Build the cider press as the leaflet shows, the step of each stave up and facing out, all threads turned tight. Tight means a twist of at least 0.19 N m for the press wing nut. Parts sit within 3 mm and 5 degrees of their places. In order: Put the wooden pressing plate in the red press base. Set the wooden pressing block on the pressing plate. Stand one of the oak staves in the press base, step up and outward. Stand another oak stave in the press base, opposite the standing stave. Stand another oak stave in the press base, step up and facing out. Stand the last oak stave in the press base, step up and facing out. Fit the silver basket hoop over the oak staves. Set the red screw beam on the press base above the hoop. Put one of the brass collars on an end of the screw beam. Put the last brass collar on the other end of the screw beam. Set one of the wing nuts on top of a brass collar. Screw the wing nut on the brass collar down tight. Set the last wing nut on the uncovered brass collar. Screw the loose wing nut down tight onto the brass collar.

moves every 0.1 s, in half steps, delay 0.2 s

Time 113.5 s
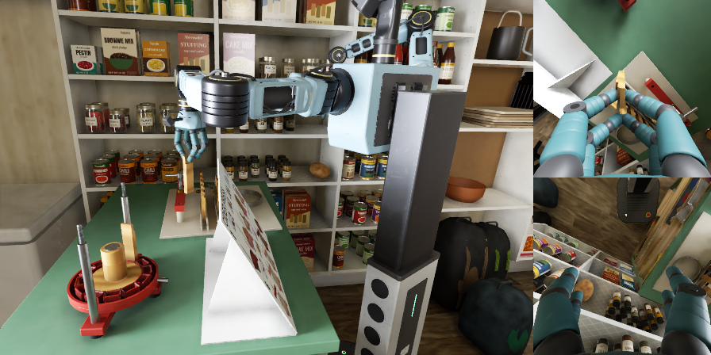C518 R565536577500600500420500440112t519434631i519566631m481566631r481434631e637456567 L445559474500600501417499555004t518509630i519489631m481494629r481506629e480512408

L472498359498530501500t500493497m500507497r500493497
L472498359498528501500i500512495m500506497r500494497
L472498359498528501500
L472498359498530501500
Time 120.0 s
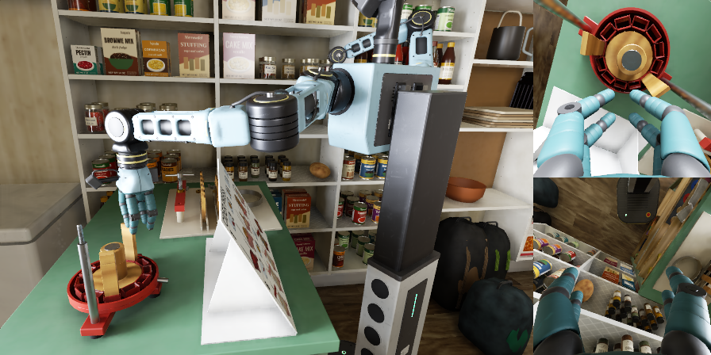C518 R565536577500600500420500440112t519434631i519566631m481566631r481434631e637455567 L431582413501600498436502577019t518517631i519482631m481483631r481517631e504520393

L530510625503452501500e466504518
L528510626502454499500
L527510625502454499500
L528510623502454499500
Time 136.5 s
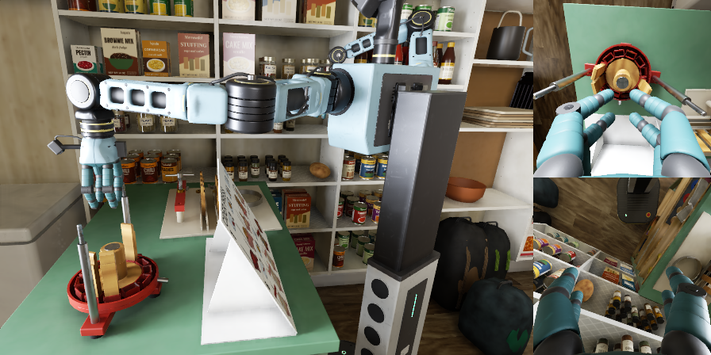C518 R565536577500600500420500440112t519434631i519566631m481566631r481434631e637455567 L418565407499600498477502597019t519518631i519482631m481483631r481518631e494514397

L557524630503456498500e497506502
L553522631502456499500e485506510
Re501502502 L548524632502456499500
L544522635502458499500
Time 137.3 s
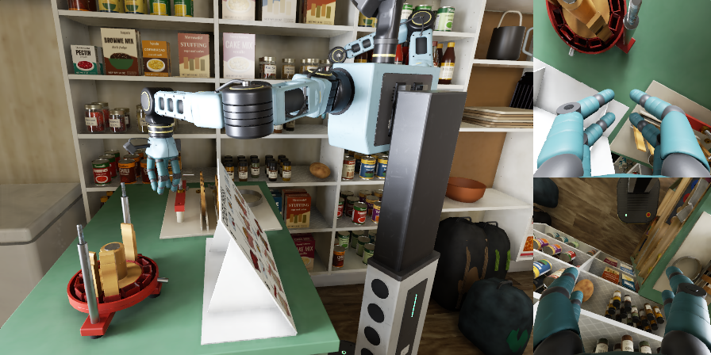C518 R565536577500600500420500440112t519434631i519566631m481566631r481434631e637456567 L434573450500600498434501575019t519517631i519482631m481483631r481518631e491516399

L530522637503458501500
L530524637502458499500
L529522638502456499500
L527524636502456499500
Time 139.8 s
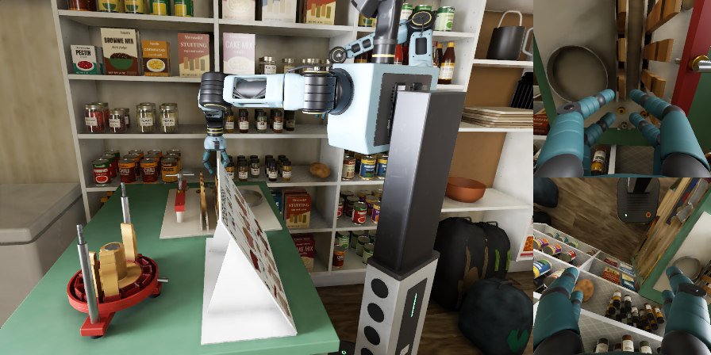C518 R565536577500600500420500440112t519434631i519566631m481566631r481434631e637456567 L451590548500600499403500478019t519517631i519482631m481483631r481518631e465512476

L503532498t500495500i500504500m500506500r500494500
L503526498
L503516498t500495500i500504500m500506499r500494499
Lt500496500i500504500r500496499
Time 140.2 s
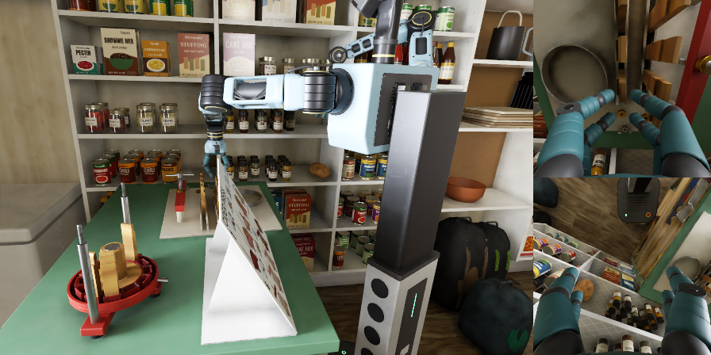C518 R565536577500600500420500440112t519434631i519566631m481566631r481434631e637456567 L451595548500600500402500478017t519516631i519483631m481484631r481517631e466514477

Li500504500m500502500r500497500
Lt500497499i500504499m500505499r500495499
Lt500491496i500512494m500514494r500486494
Lt500486493i500520490m500521489r500480489
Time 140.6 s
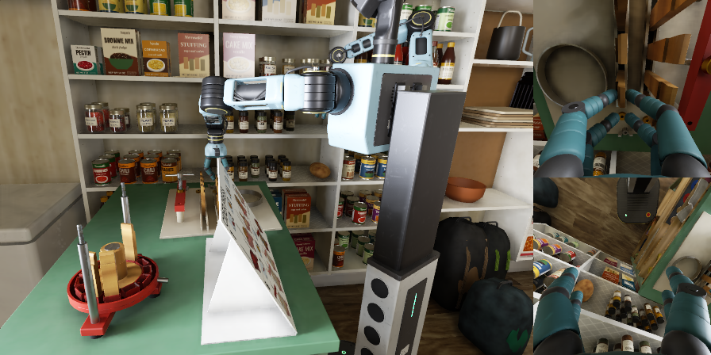C518 R565536577500600500420500440112t519434631i519566631m481566631r481434631e637456567 L451597548500600500402500478007t519511631i519487631m481489631r481511631e466515477

Lt500489495i500516493m500514493r500486493
L502488499t500492497i500513495m500511495r500490495
L501472497m500510495
L501442497500494500500t500493497
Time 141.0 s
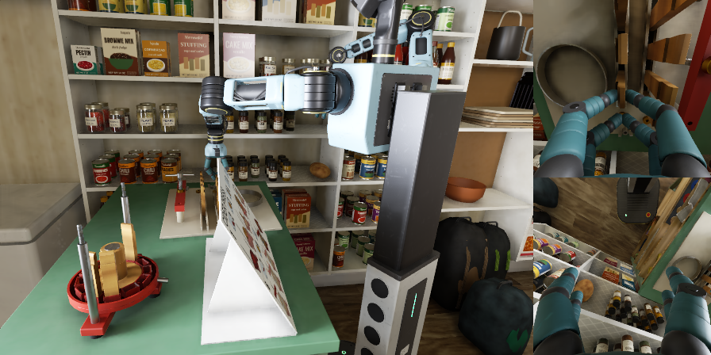C518 R565536577500600500420500440112t519434631i519566631m481566631r481434631e637456567 L451597548500600501402500478003t519509630i519489630m481495629r481506629e466515477

L503408498500484500500i500511495m500509496r500491496
L502378496500474500500t500494497i500510495m500508496r500493496
L503362493500466500500i500509496m500507497r500493497
L501364480499464498500
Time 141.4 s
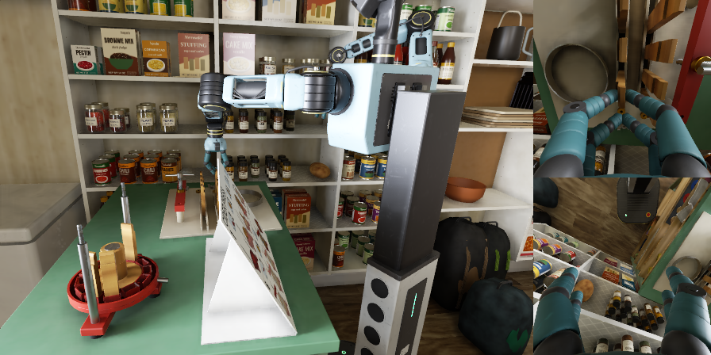C518 R565536577500600500420500440112t519434631i519566631m481566631r481434631e637456567 L451589548500600501403500475004t519509630i519489630m481494629r481506629e465512475

L498378458499464498500t500493497i500511495m500509496r500491496e494450456
L494402427499464498500t500492496i500513494m500511494r500489494e492458431
L491432395499462498500i500514494
L489456370499460498500t500491496m500512494r500488494
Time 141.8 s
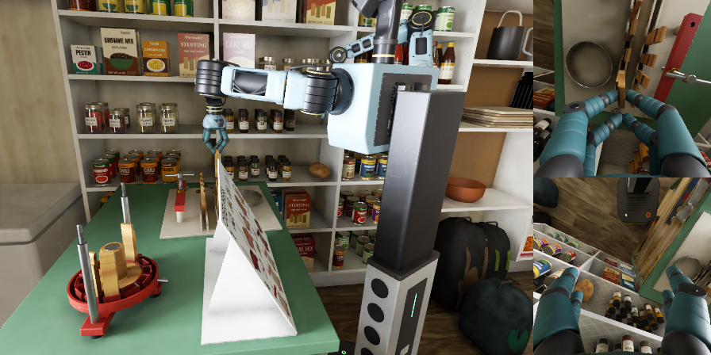C518 R565536577500600500420500440112t519434631i519566631m481566631r481434631e637456567 L451567546500600501410500457004t519509630i519489630m481494629r481506629e464503469

L487472356497460499500t500490496i500517492m500514493r500486493
L486480355497460499500t500489495i500518491m500515492r500485492
L487484354497460499500
L489484355499458498500
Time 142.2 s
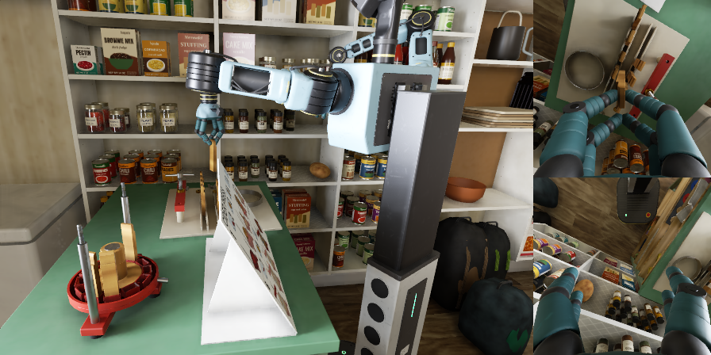C518 R565536577500600500420500440112t519434631i519566631m481566631r481434631e637456567 L449558527499600501422500438004t519509630i519489630m481495629r481506629e463500450

L489484355499458498500
L489482355499460498500
L487482354497460499500
L487484354497460499500
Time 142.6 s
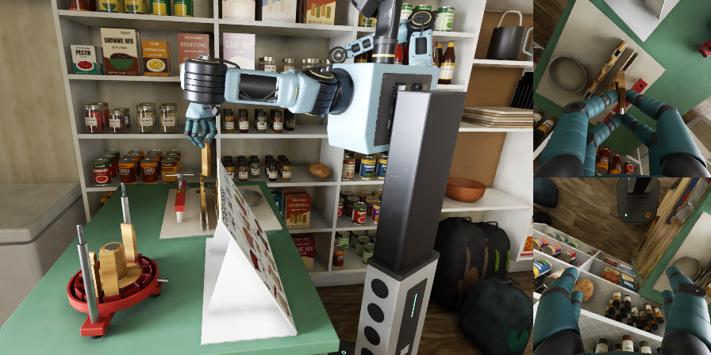C518 R565536577500600500420500440112t519434631i519566631m481566631r481434631e637456567 L446555503499600502438501421003t519509630i519489630m481495629r481506629e468505428

L487484354497460499500
L484484356497460499500e567546428
L477484356497458499500e565536439
L468484360499458498500e559514448
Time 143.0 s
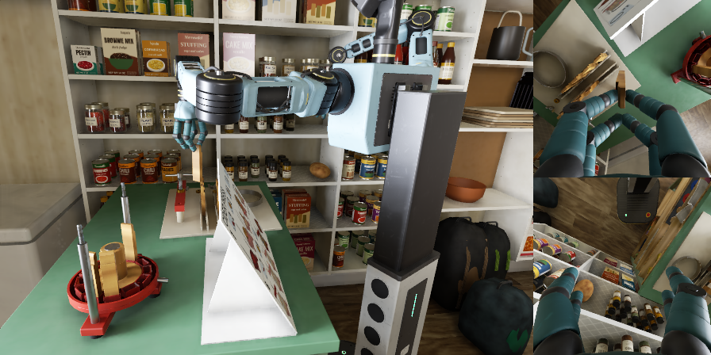C518 R565536577500600500420500440112t519434631i519566631m481566631r481434631e637456567 L443552479499600502458501409003t519509630i519489630m481495629r481506629e478512411

L455484363499458498500e550488456
L442482368497460499500e536468468
L429480374497460499500e519458482
L417480382497460499500e498458497
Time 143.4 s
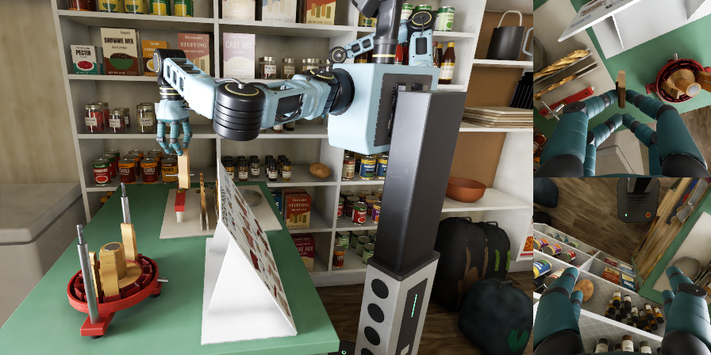C518 R565536577500600500420500440112t519434631i519566631m481566631r481434631e637456567 L438550455500600502480502402003t519509630i519489630m481495629r481506629e489516401

L407482389498460501500e480470514
L403486397497460502500e466484528
L402494402497460502500
L413514414497462502500
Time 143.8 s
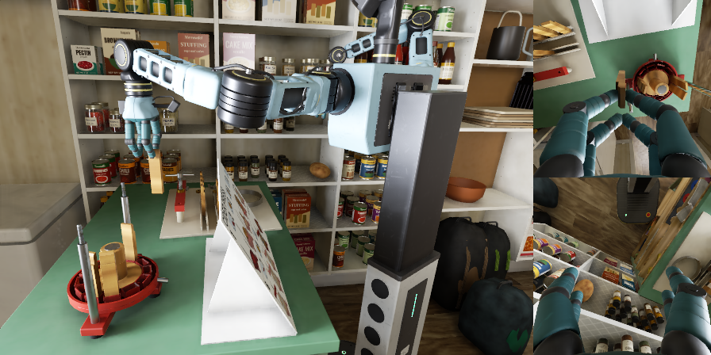C518 R565536577500600500420500440112t519434631i519566631m481566631r481434631e637456567 L424547435501600502503502400003t519509630i519489630m481495629r481506629e490510400

L431544431497466502500
L453560452497470502500
L474562472497476502500
L490548485499484503500
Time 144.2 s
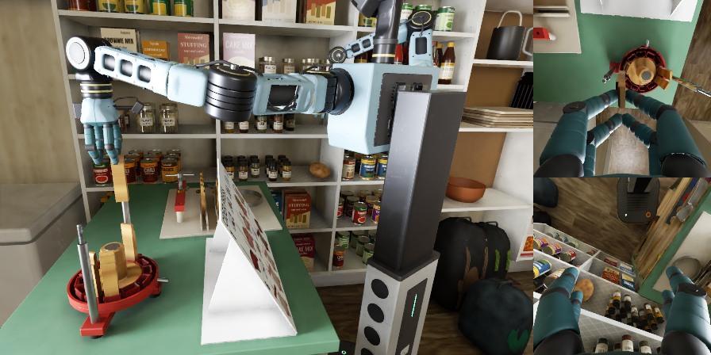C518 R565536577500600500420500440112t519434631i519566631m481566631r481434631e637456567 L409549421501600501525501403003t519509630i519489630m481495629r481506629e483509406

L498528494499490503500
hold
hold
hold
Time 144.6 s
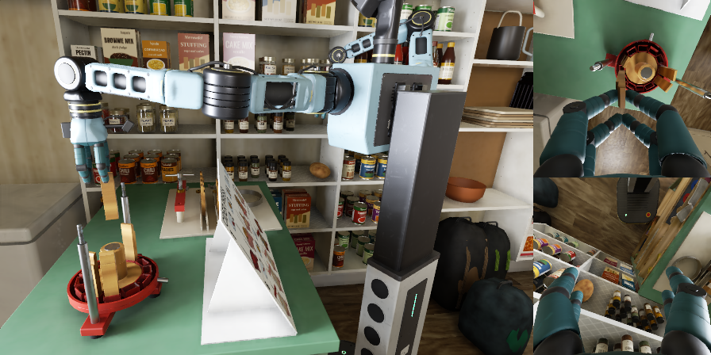C518 R565536577500600500420500440112t519434631i519566631m481566631r481434631e637456567 L405558418500600501535501406003t519509630i519489630m481495629r481506629e481509407

hold
L503512498
L502530496501500502500
L502560496
L502584499
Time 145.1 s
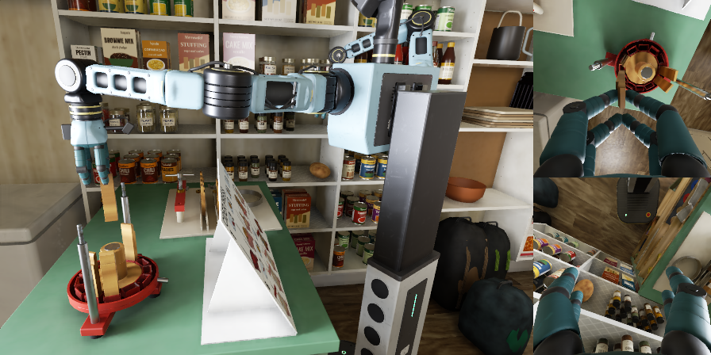C518 R565536577500600500420500440112t519434631i519566631m481566631r481434631e637456567 L405559417500600500536500407003t519509630i519489630m481495629r481506629e482509407

L503598498
L504598499
L504580499
L504560499501500502500
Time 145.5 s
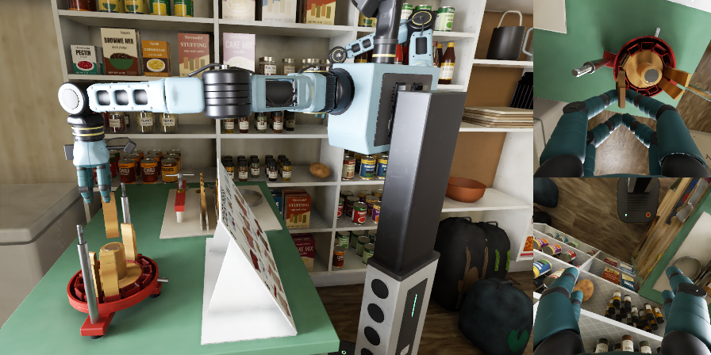C518 R565536577500600500420500440112t519434631i519566631m481566631r481434631e637456567 L405571417500600501536501407003t519509630i519489630m481495629r481506629e481509407

L504544499
L504536499
L503530498
L502526499
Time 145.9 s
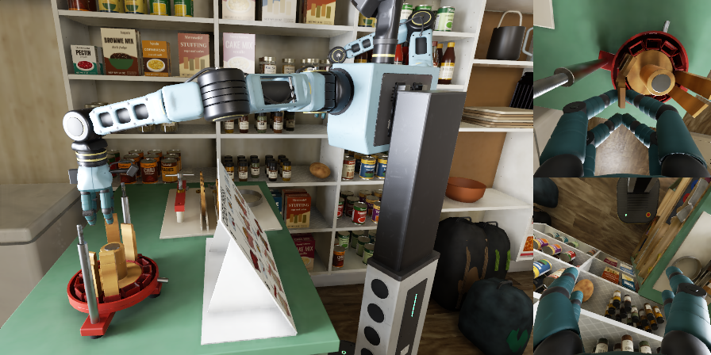C518 R565536577500600500420500440112t519434631i519566631m481566631r481434631e637456567 L405584417499600501536501407003t519509630i519489630m481495629r481506629e480510409

L502518499
hold
hold
hold
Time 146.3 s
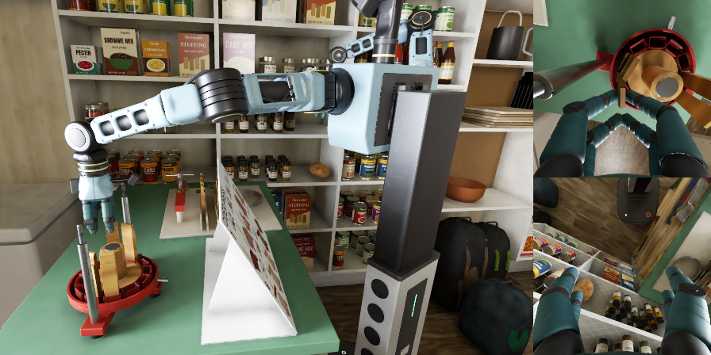C518 R565536577500600500420500440112t519434631i519566631m481566631r481434631e637456567 L405589417499600501536501407003t519509630i519490630m481495629r481506629e479511410

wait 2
Lt500495498i500509496m500507496r500492496
Lt500499500i500499500m500499500r500499500
Lt500502500i500498500m500498500r500502500
Lt500504500i500496500m500497500r500504500
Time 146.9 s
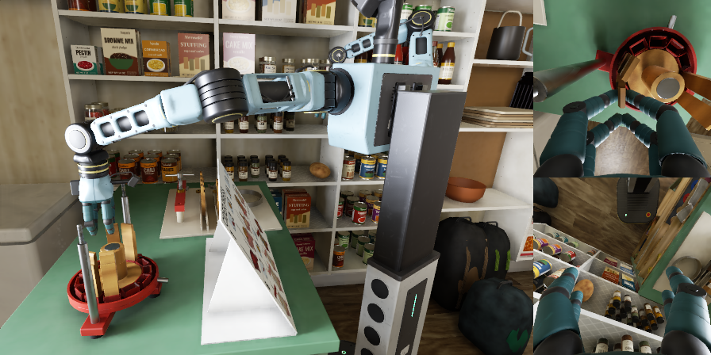C518 R565536577500600500420500440112t519434631i519566631m481566631r481434631e637456567 L405589417499600501536501407004t519510630i519489630m481494629r481506629e479511410

Lt500506500i500495500m500493500r500507500
Lt500506500i500495500m500492501r500508501
Lt500504501i500498501m500493502
Lr500505501
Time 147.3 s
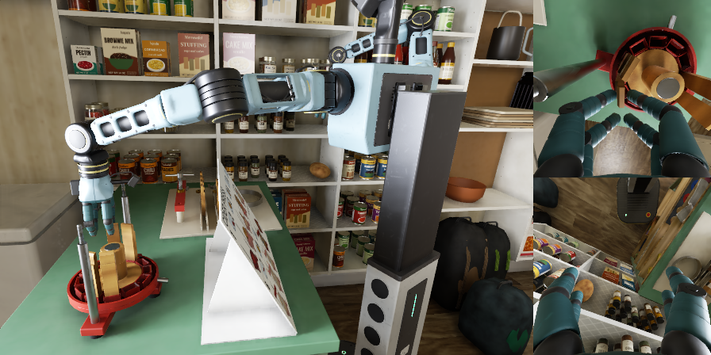C518 R565536577500600500420500440112t519434631i519566631m481566631r481434631e637456567 L405589417499600501536501407014t519515630i519484630m481489630r481511629e479511410

L503488501m500497501r500503501
L503472501
L504444499500506500500e512500489
L504412499500516500500i500499500e516500484
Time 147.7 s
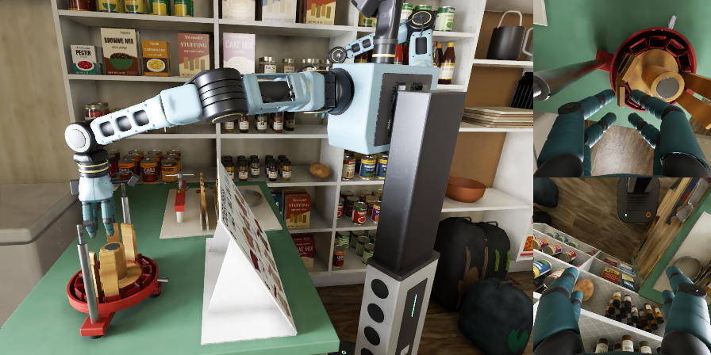C518 R565536577500600500420500440112t519434631i519566631m481566631r481434631e637456567 L405588417499600501536501407018t519518631i519483631m481484631r481517631e479511410

L506386501500526500500
L506370505500534500500
L508378519500536500500
L513400540499534498500
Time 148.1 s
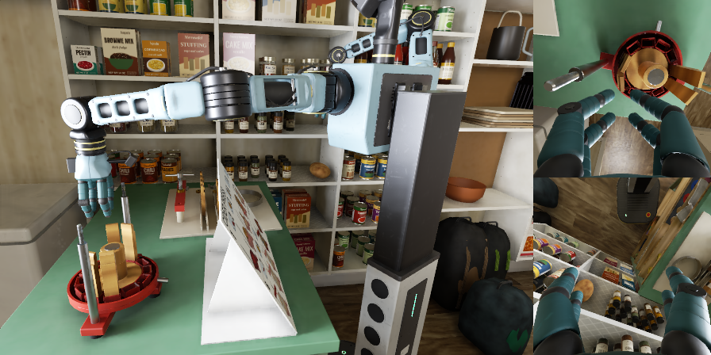C518 R565536577500600500420500440112t519434631i519566631m481566631r481434631e637456567 L405574417499600502527502404019t519518631i519482631m481483631r481517631e481510407

L517434568499534498500
L523470598499536498500
L528498619500538500500
L531516631500538500500
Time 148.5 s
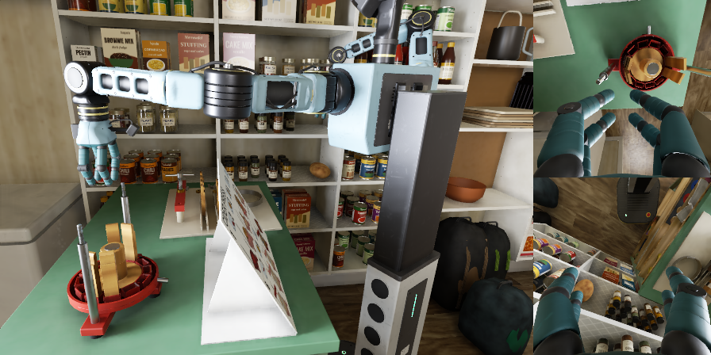C518 R565536577500600500420500440112t519434631i519566631m481566631r481434631e637456567 L407558425499600501507501400019t519518631i519482631m481483631r481517631e482509407

L534522634500540500500
L535526636500540500500
L534528634502542499500
L534528634502542499500
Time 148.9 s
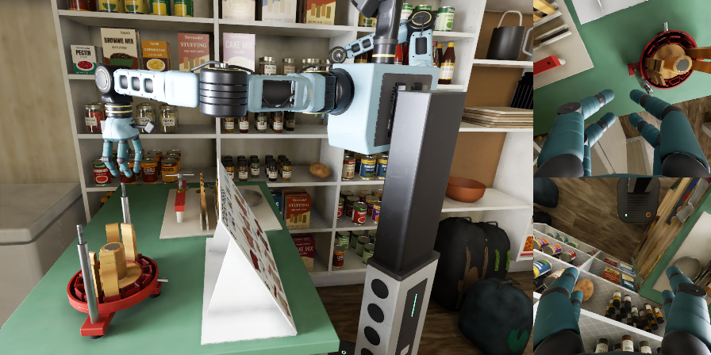C518 R565536577500600500420500440112t519434631i519566631m481566631r481434631e637456567 L411561446499600500485500401019t519518631i519482631m481483631r481517631e480508409

L532528636502542499500
L532526636500540500500
L532526636500540500500
L534526634502540499500
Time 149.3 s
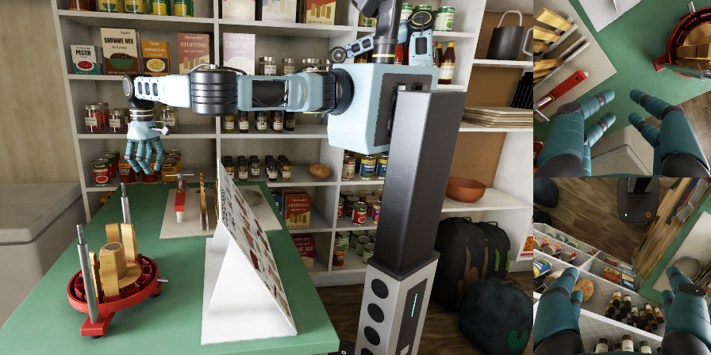C518 R565536577500600500420500440112t519434631i519566631m481566631r481434631e637456567 L416566469500600500461500408019t519518631i519482631m481483631r481517631e474509416

L534528634502540499500e461504582
L532526633501540502500e464504590
L531526634501540502500e470502595
L531526634501540502500
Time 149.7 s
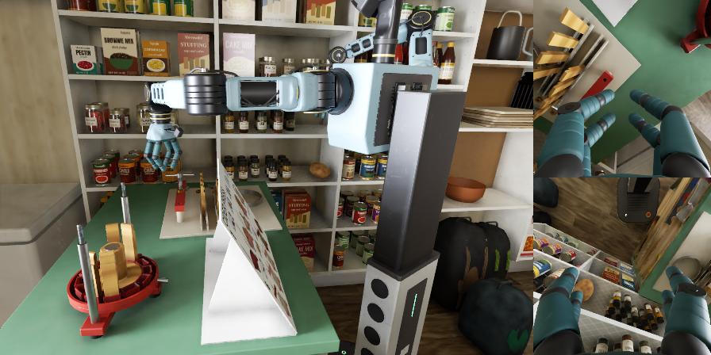C518 R565536577500600500420500440112t519434631i519566631m481566631r481434631e637455567 L421571492501600500441500419019t519518631i519482631m481483631r481517631e467511429

L532524636501540502500
L534526634501540502500
L534526634501542502500
L532526633501542502500
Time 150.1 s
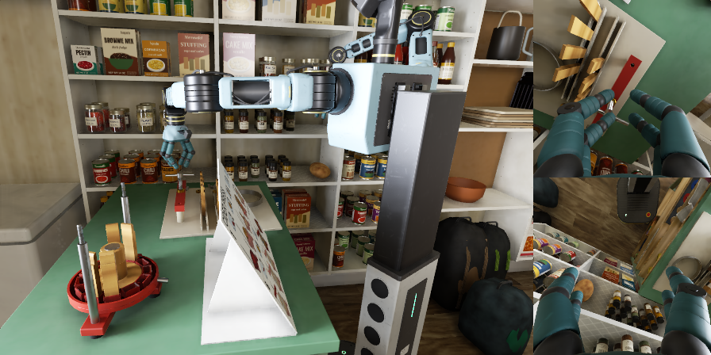C518 R565536577500600500420500440112t519434631i519566631m481566631r481434631e637455567 L425575515500600500424500435019t519518631i519482631m481483631r481517631e463512446

L531526634501540502500
L531528634501540502500
L531530627501538502500
L528532612501534502500
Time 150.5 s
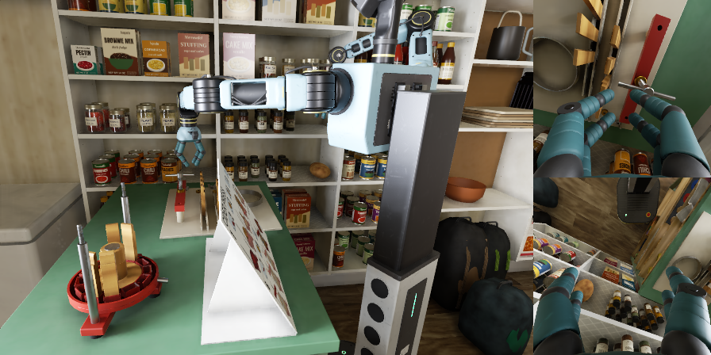C518 R565536577500600500420500440112t519434631i519566631m481566631r481434631e637455567 L430580537500600499411500455019t519518631i519482631m481483631r481517631e463514466

L522536582501528502500
L515542550501522502500
L507536522503516501500
hold
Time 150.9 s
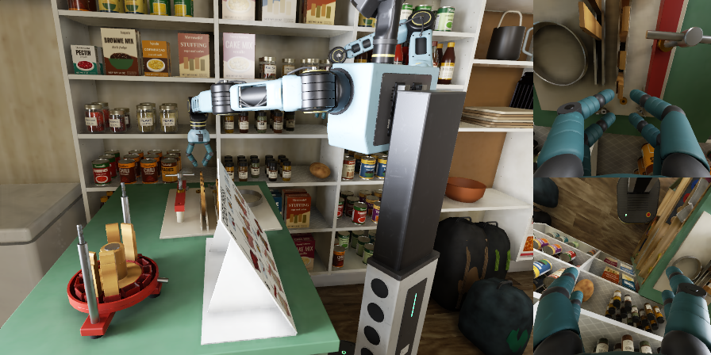C518 R565536577500600500420500440112t519434631i519566631m481566631r481434631e637455567 L434586555500600499404500473019t519518631i519482631m481483631r481517631e471518488

hold
hold
hold
hold
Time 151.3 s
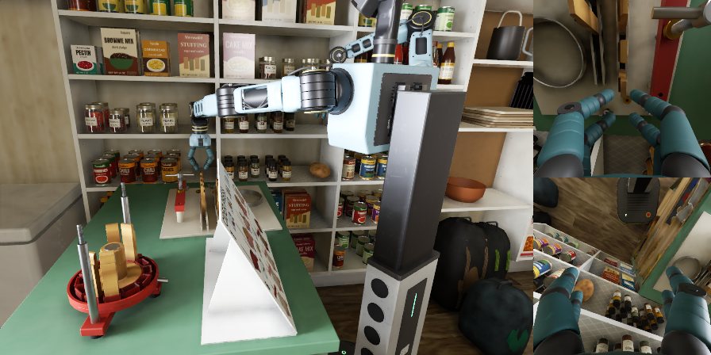C518 R565536577500600500420500440112t519434631i519566631m481566631r481434631e637455567 L434590557500600500402500478019t519518631i519482631m481483631r481517631e474520493

hold
L503498498
L503506498
L502516496
L502528496
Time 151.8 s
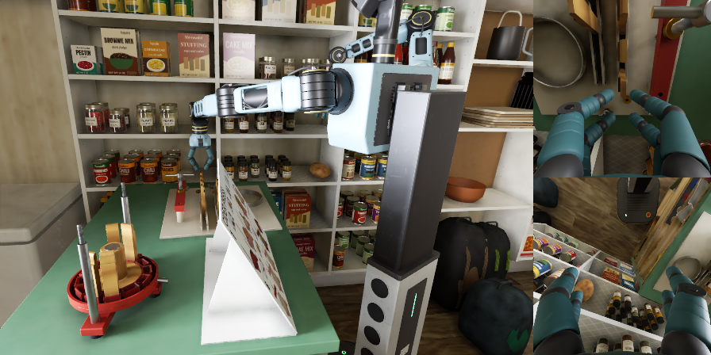C518 R565536577500600500420500440112t519434631i519566631m481566631r481434631e637455567 L434590557500600500402500478019t519518631i519482631m481483631r481517631e474520493

L502532496498500501500
L502530496t500495500i500505500m500506500r500496500
L502520499
Lt500495500i500505500m500506500r500495500
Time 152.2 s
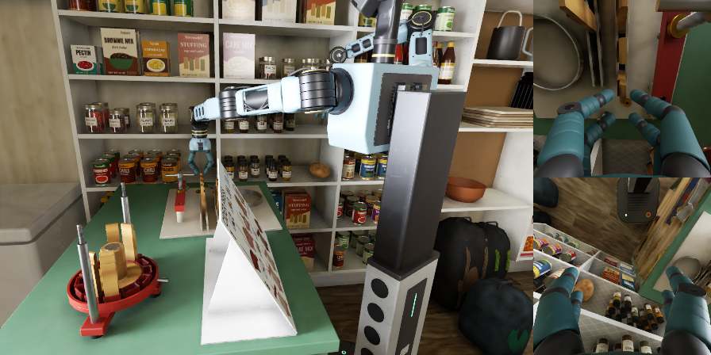C518 R565536577500600500420500440112t519434631i519566631m481566631r481434631e637455567 L434595557500600500402500478019t519517631i519482631m481483631r481517631e476522495

L503504498t500496500i500505500r500495500
Lt500493497i500510496m500511496r500490496
Lt500498500i500502500m500501500r500498500
Lt500495498i500508497m500507497r500494498
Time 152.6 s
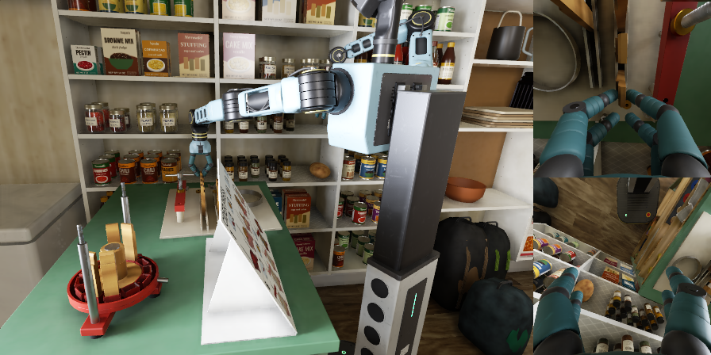C518 R565536577500600500420500440112t519434631i519566631m481566631r481434631e637455567 L434597558500600499402500478007t519511631i519488631m481489631r481511631e478524497

Lt500490496i500516493m500513494r500488495
Lt500489494i500518491m500515492r500486493
Lt500490496i500515493m500511495r500490495
L505496494t500492497i500512495m500508496r500492496
L504496492t500493497
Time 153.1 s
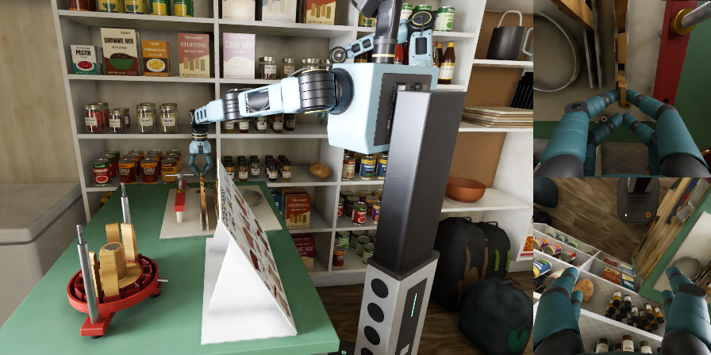C518 R565536577500600500420500440112t519434631i519566631m481566631r481434631e637455567 L434597558500600499402500478004t519510630i519490631m481495629r481506629e478524497

L504496492i500511496m500507497r500493497
Lt500494498i500510496r500494498
Lm500506498r500495498
Li500509496m500505498
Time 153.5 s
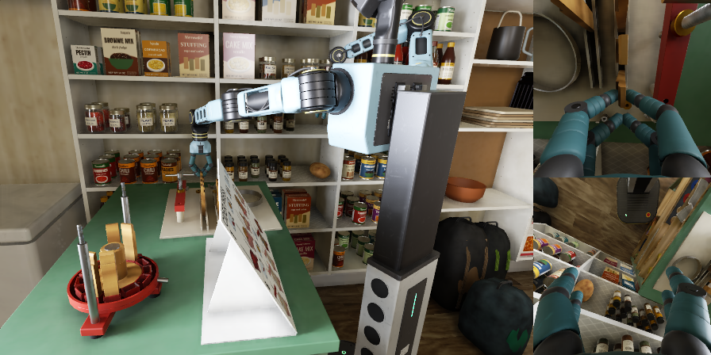C518 R565536577500600500420500440112t519434631i519566631m481566631r481434631e637455567 L434597557500600499402500478004t519510630i519489631m481495629r481507629e477524496

Lt500495498i500508497m500504498r500496498
L505496497t500496499i500506498m500502499r500498499
L504482495t500497499i500505498m500501499r500499499
L504462495
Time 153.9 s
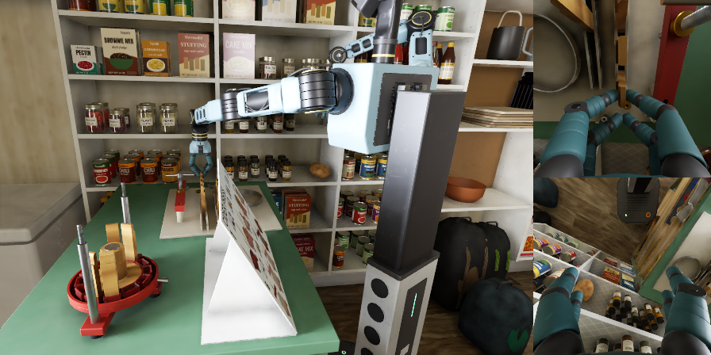C518 R565536577500600500420500440112t519434631i519566631m481566631r481434631e637455567 L434597557500600499402500478004t519510631i519489631m481495630r481507630e477524496

L502428496500504500500t500498499i500504498m500501500r500501500
L502396496500510500500
L504372495500514500500t500497499i500505498r500499500
L506364491500518500500t500495498i500507497m500504498r500496498
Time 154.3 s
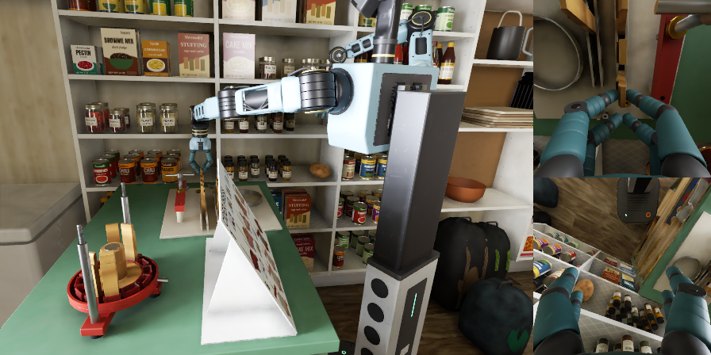C518 R565536577500600500420500440112t519434631i519566631m481566631r481434631e637455567 L434592557500600499402499479005t519510631i519489631m481494630r481508630e475521493

L511374473500518500500i500508497r500495498
L513392452499518498500
L520422419499518498500t500495498m500504498
L525450391501518497500i500509496m500505498r500495498
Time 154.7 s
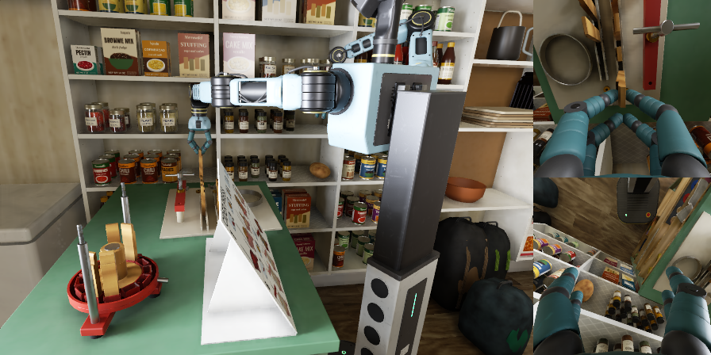C518 R565536577500600500420500440112t519434631i519566631m481566631r481434631e637455567 L435571556499600500401499488005t519510631i519489631m481495630r481508629e470512487

L529474372501518497500t500494498
L532488362499518498500
L530494359499520498500
L528496360499520498500
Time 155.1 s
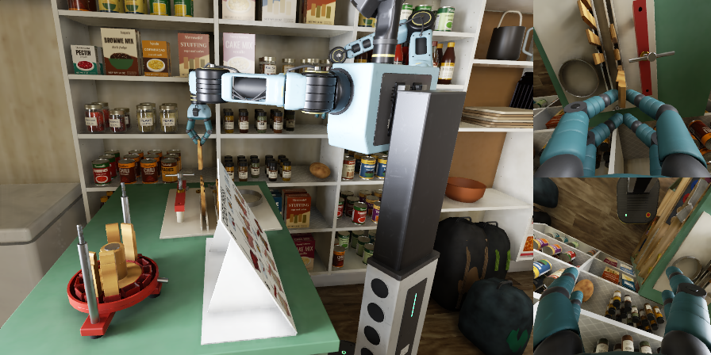C518 R565536577500600500420500440112t519434631i519566631m481566631r481434631e637455567 L438560541499600500400499498004t519510631i519489631m481495630r481508629e463508468

L522498359499520498500
L517498358498520497500t500496498i500508497m500503498r500496498
L511498357498520497500i500507498m500503499r500497499
L507498357498520497500
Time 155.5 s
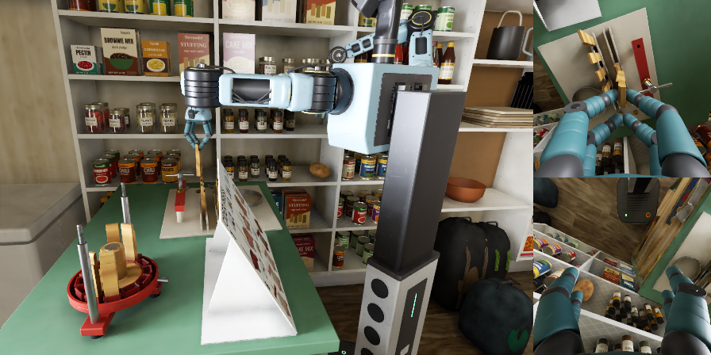C518 R565536577500600500420500440112t519434631i519566631m481566631r481434631e637456567 L442559518499600501400499509004t519510631i519489631m481495630r481508629e463508443

L500498357499520498500t500495498i500509496m500505498r500495498
L495498358497520499500t500494498i500510496m500506497r500494498
L491496359497520499500e564506403
Re500502500 L488496358497518499500e571510413
